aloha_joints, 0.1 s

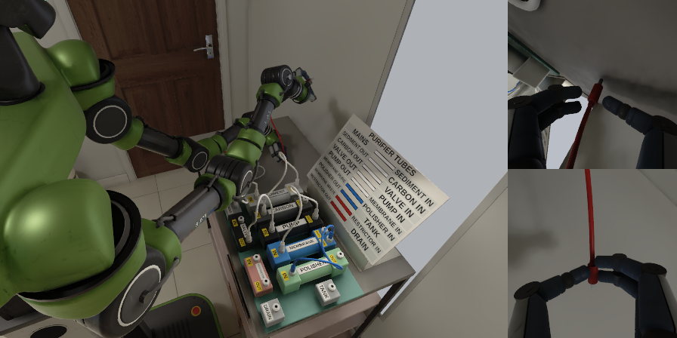R joints -44 63 53 -28 -72 -29, 756 357 1254, 69 69 -22, -39 61 69, 5, tips 0 -11 126, 12 11 130, -12 12 131. L joints 28 33 58 33 -62 -147, 709 364 883, 28 -76 -59, 68 59 -44, 26, tips 0 22 129, 12 -21 130, -12 -21 130. Torso joints 627. Base. Camera 199 -462 1757, 28 66 -70, 92 -39 1
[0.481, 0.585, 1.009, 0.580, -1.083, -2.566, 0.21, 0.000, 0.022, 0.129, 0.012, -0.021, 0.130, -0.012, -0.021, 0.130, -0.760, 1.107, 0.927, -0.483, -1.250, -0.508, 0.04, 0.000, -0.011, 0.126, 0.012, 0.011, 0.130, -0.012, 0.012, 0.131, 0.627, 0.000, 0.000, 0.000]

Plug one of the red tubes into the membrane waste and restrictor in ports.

[0.479, 0.588, 1.002, 0.579, -1.079, -2.567, 0.21, 0.000, 0.021, 0.129, 0.012, -0.021, 0.130, -0.012, -0.021, 0.130, -0.759, 1.107, 0.927, -0.482, -1.250, -0.508, 0.00, 0.000, -0.001, 0.121, 0.012, 0.001, 0.125, -0.012, 0.000, 0.125, 0.627, 0.000, 0.000, 0.000]
